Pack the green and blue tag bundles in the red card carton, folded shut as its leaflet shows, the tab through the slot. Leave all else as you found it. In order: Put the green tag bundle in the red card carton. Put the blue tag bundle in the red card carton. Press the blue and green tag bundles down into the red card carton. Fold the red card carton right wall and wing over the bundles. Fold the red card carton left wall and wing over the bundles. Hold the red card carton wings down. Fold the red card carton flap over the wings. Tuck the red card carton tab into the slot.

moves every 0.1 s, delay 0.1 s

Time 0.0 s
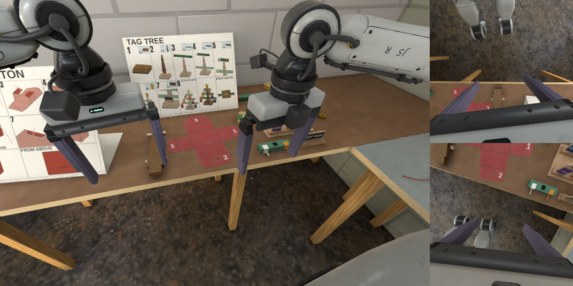C543 R530582320500600500593500537128e604527308 L455577311500600500407500463128e399520262

hold
B504500499
B516500498
B531500497
B545500495
B553500494
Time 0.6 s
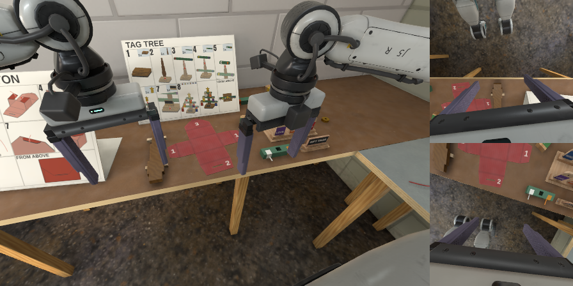C543 R530582320500600500593500537128e604527306 L455577311500600500407500463128e400520259

B557500494
B555499494
B549499494
B537500496
B523500498
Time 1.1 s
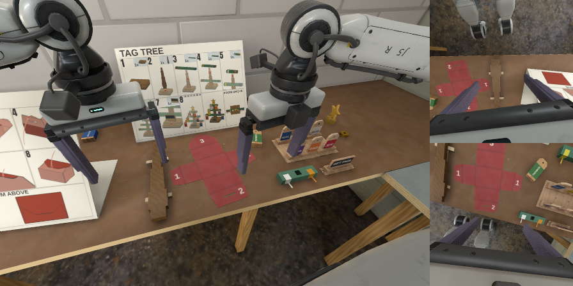C543 R530582320500600500593500537128e604527306 L455577311500600500407500463128e400519259

hold
hold
hold
hold
hold
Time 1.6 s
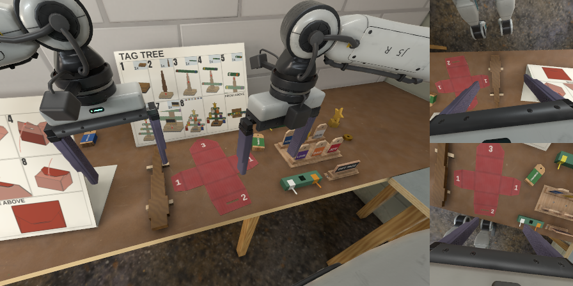C543 R530582320500600500593500537128e603527308 L455577311500600500407500463128e399520262

hold
R500500501500500500490 L500500500500499500494
R501502508500502500500 L502501499498494498500
R503504517500505500468 L506502497495487495482
R505505528500508500500 L509504496492480492500
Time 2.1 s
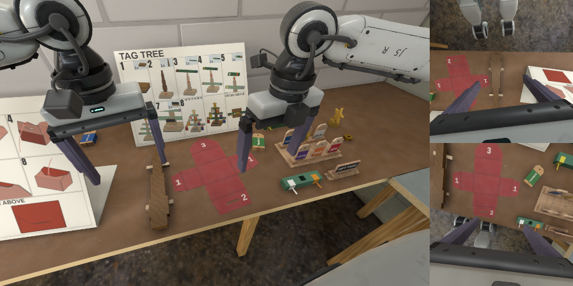C543 R531583323500600500594500535126e604527308 L455577310502600498410501457112e399520262

R506507538500510500460 L511505495490474490487
R507508543500512500475 L512505494488471488500
R507509545501513500487 L513505494488470488489
R507509546501513500500 L513505494489470488500
R507509546501513500500 L513505494490470488500
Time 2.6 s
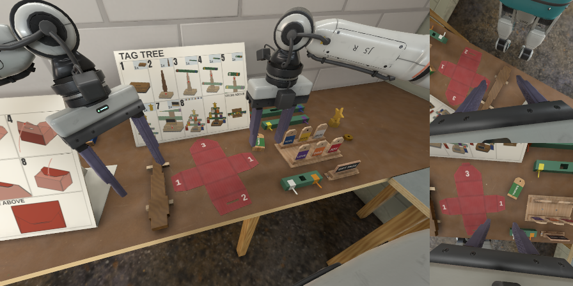C543 R534587344500600499599500515063e601529310 L462580307527595485444503417086e396526261

R507508546501513500500e485499509 L512505493494470486500e475512478
R507509546501513500500e483498510 L512505493498470484500
R506512544501512500500 L512504493500470483500
R506520539501511499500 L513504494500471483500
R504529525501507500500 L512505495500471484500
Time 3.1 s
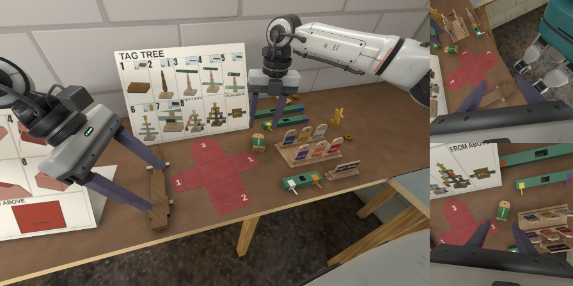C543 R538593369500600499600500491063e593530316 L469583304557582503499505400086e382534248

R501535511502503500500 L511505495499473485500
R500529504 L509503495499480488500
R499519501 L506501497500487492500
R500510500 L503501499500493496500
hold
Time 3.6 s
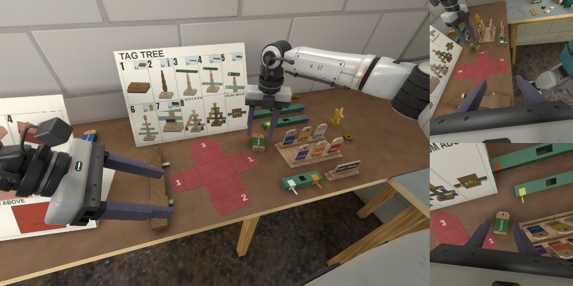C543 R539607374500600500599500486063e589536318 L473584301568569527537500407086e373540232

L500500500
hold
R500501500
R500507499
R501513497499501500500
R502514497
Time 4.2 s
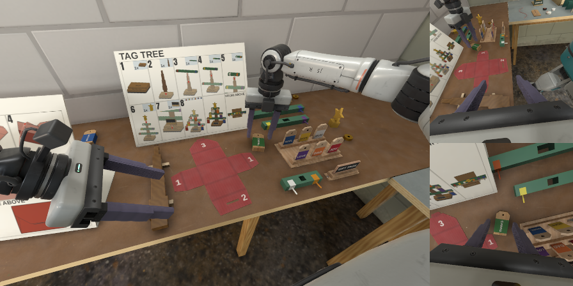C543 R539609373500600500599500486063e590537318 L473584301568568527538500407086e373540231

R501513499
R500512500
R500511500
R500506500
hold
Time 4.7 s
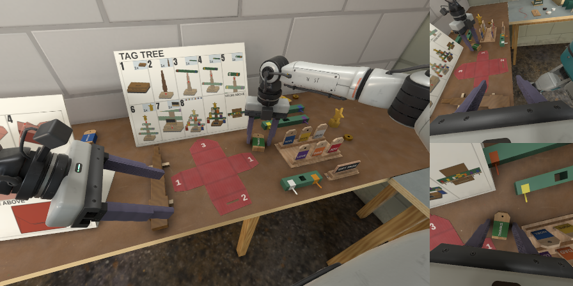C543 R540615373500600500599500485063e590539318 L473584301568568527538500407086e373540231

hold
R500500500501500500470
hold
R500500500500500500500
hold
hold
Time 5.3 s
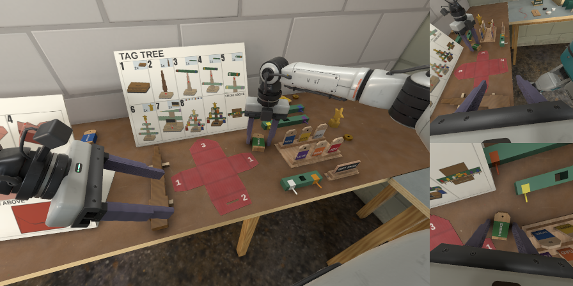C543 R540616373500600500599500485054e590540317 L473584301568568527538500407086e373540231

hold
hold
R500500500500500500491
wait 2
R500486500
R499470499500501500500
R493459495500505500500
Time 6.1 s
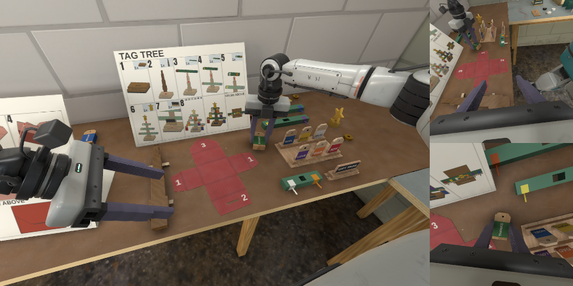C543 R539612373500600500599500485040e590539317 L473584301568568527538500407086e373540231

R484458487500511500500
R471471478500521500500e492485503
R461489470499530500500
R456499465499534500500
R455501464499535500500
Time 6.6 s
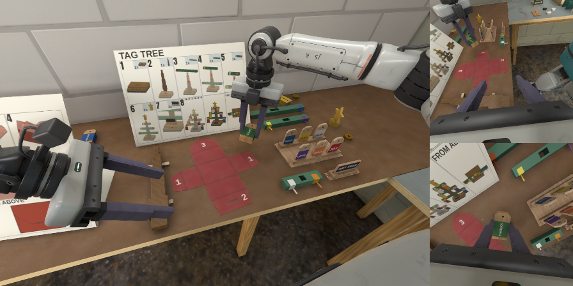C543 R528597364500600501590500456040e588531318 L473584301568568527538500407086e373540231

R454501464500535501500
R455503465500534501500
R462514471500529501500
R472526478499523500500e479507506
R485531488499513500500e490510503
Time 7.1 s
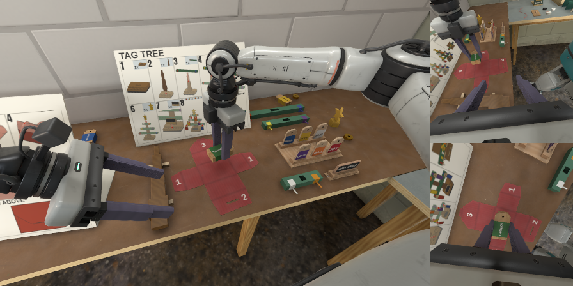C543 R503602344501600500544500410040e576531322 L473584301568568527538500407086e373540231

R495528496500504501500e498511501
R500516500
R501505501
hold
hold
R501505499
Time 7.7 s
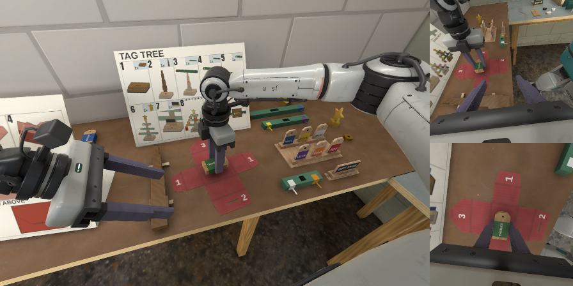C543 R500611342500600500538500407040e572536323 L473584301568568527538500407086e373540231

R501510499
R500511499
R500508500500500500515
hold
hold
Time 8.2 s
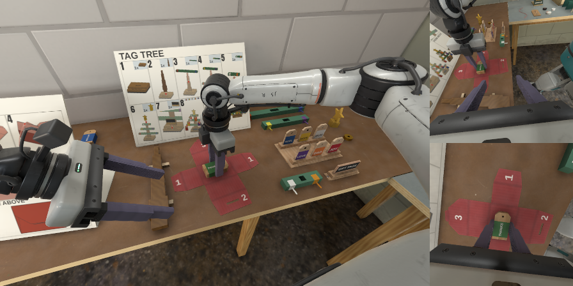C543 R500615342500600500538500407040e572538323 L473584301568568527538500407086e373540231

hold
hold
hold
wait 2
R500487500500500500504
R501473501500500500508
